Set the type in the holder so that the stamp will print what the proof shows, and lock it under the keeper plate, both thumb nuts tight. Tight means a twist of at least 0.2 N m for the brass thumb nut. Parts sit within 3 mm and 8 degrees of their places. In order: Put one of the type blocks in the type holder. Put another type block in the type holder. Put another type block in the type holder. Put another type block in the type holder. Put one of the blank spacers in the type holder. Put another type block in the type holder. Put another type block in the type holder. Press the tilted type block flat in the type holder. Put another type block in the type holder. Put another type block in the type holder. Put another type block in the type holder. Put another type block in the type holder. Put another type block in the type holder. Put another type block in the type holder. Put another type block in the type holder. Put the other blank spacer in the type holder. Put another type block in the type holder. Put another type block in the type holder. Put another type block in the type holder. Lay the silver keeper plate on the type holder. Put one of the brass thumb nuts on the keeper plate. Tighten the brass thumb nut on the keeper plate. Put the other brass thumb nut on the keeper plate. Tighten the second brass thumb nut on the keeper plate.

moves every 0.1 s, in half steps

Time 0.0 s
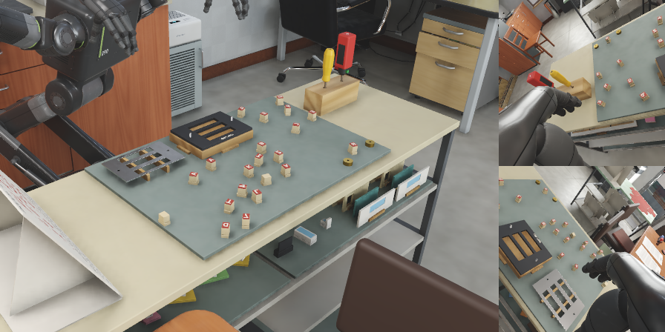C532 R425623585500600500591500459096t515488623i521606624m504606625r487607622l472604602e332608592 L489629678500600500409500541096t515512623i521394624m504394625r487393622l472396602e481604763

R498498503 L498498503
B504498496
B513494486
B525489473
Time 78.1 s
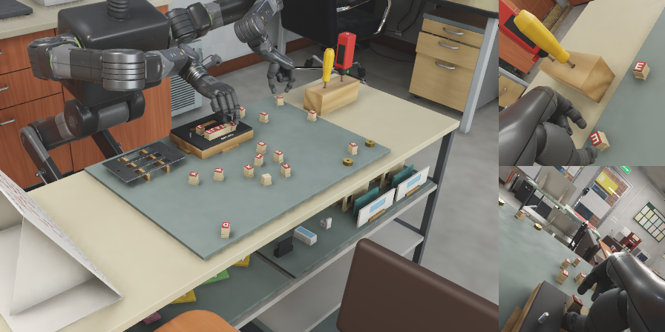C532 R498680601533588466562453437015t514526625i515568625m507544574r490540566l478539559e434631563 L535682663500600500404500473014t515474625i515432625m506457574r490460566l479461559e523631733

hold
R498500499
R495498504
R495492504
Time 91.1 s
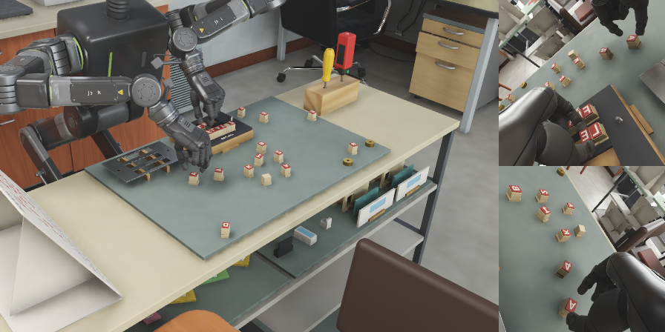C532 R478683544501600500598499481015t515525625i515568625m507544574r490540566l478539559e375633535 L480681596501600499429501570005t515467624i515438625m507455563r489457556l478458551e519609664

R498528499500498500500t500506500i500495500 L499500502t500497499i500503499
R497528501 Lt500501500i500499500
R497512501t499505500i500495500 Lt500501500i500499500
Rt500502499i500498499 L498498503t500502500i500498500
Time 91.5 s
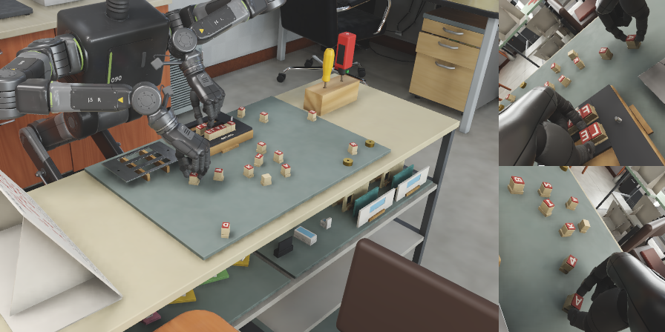C532 R477688543501600501598499482007t515531625i515563626m507544574r490540566l478539559e375635535 L480681596501600499429501570008t515468624i515436625m507455563r489457556l478458551e519609664

Rt500507498i501493498m500500499r500500499l501500499 L499496506t500502500i500498500
Rt501513496i502488496m500500497r500500497l501500497 L499490506t500503500i500497500
R501494503t501516495i502486495 L498480503t500503500i500498500m500500501r500500501
R501470503t502515495m500500497r500500497l501500497 L498468503t500503500m500501505r500500503l501502503
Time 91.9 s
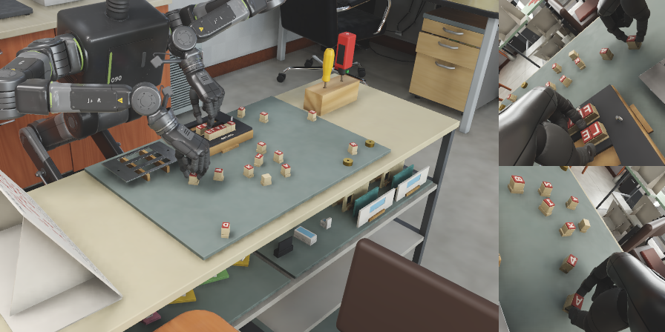C532 R477688543501600501598500482005t515533624i515562625m507544572r490540563l479539557e375635535 L480679596501600499429501570012t515471624i515433625m507455563r489457556l478458551e519608665

R501446503m500500497r500500497l501500497 L501460503500504500500t500503500m500500506r500501504l500501503e497480520
R501446510499490502500i502486496m500500497 L508470510500518500500m500500506r500502507l500501504
R504460521499476502500m500500497r500500497l500500498 L517486518500536500500m500500502
R506482536501458503500 L531500526500558500500m499500502r500499503l501502504
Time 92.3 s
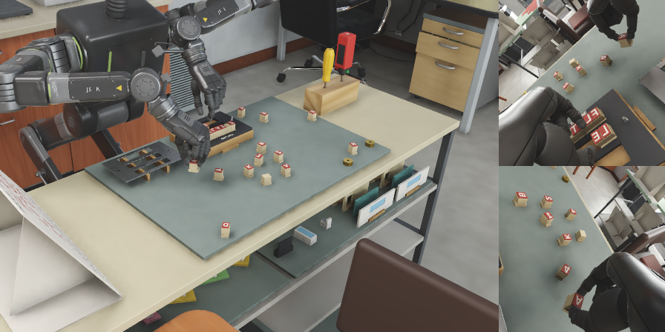C532 R477679545500600500599500489005t515533624i515562625m507544568r490540560l479539554e376632535 L481674598501600499438501579015t515474624i515433625m507456570r490460563l478459555e521607672

R509490547501442503500m500500497r500501497l500501498 L539500533499574502500m499500502r500500502
R509482559500430504500 L544498536499582502500r500500502l501501503e545560626
R508466564498422503500m500500497e546502502 L541496537500582500500m500500502e532554613
R507464565498420503500m500500497r499501499l500501499e555498506 L540496534500580500500m500500502e520554594
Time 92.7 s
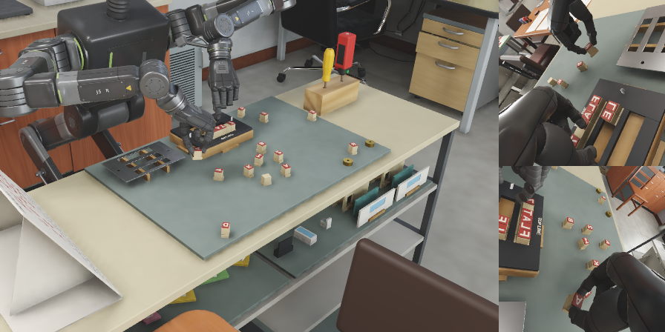C532 R479676554498600500596502527005t515533624i515562625m507544566r491541558l479540552e382634535 L488675603500600499480501598015t515474624i515432625m506456571r490459565l478461559e529618695

R506468562498422503500e560498509 L537496532500578500500m500500502
R507480561498424503500 L538500530500576500500m500500502e515568549
R507486561498422503500m500501499r500501499l500501499 L538498530498578499500e516580528
R507496565498418503500 L539500536500582500500e513572510
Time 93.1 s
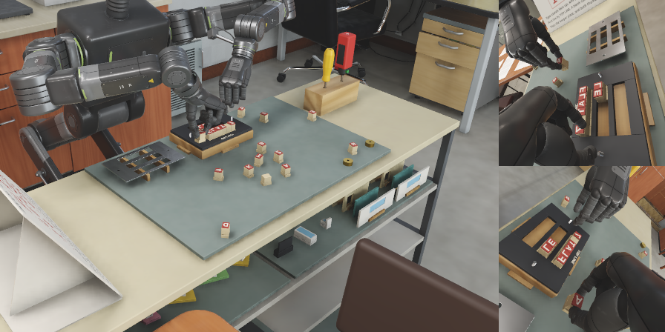C532 R480671568497600496562506578005t515533624i515562625m507544563r490542557l479541551e394634538 L497674611500600499540501592015t515474624i515432625m506456574r490459566l479461559e532631706

R508498568496416502500 L541500537500586500500e508546495
R507498570495412501500 L541498537500590500500e506528478
R506496571495412501500 L542496535500592500500e506518464
R504500570495412501500 L539502536501592498500e505514456
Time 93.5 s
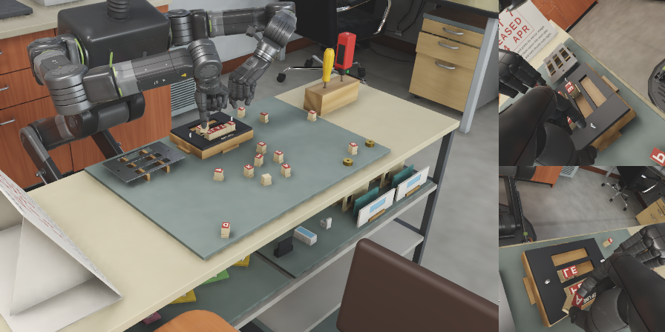C532 R482671582499600491506509599005t515533624i515562625m507545562r490542556l478542551e411635544 L506674618499600499585502553015t515474624i515432625m506456574r490459566l479461559e534639704

R504498570496410500500 L540512534501592498500e504512451
R505498569497412498500 L541524537501592498500e502506450
R505498561497422498500 L542532535502590497500e501506449
R502500550497436498500e551478547 L540532534502588497500e500506451
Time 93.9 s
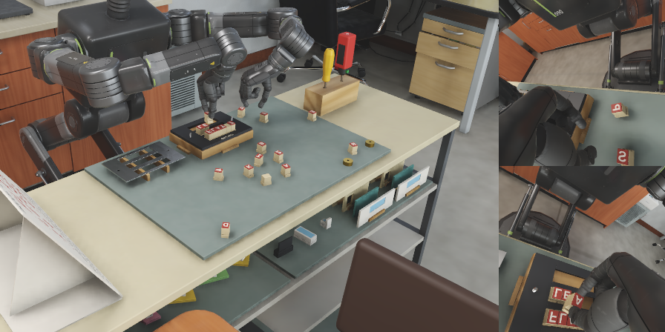C532 R484671595506599490449512585005t515533624i515562625m507545562r490542556l478542551e427634555 L515679626498600499600502493015t515474624i515432625m506456574r490459566l479461559e534641696

R500508535498454499500e533482534 L535520531502580497500e498500457
R499518521498472499500e521498520 L528508527502568497500e496480467
R498532511500486500500e512516507 L520504517502550497500e496470479
R498538503 L513504510502532497500e496470488
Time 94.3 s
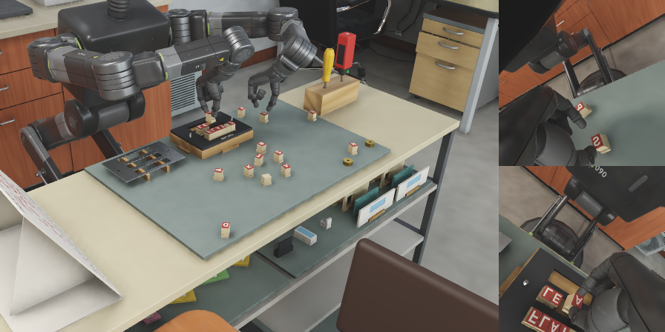C532 R484675601509599490430513570005t515533624i515562625m507545562r490542556l478542551e431633559 L521682631498600500586501448015t515474624i515432625m506456574r490459566l479461559e534638690

R498524499 L506500506e498486492
R497506501
hold
hold
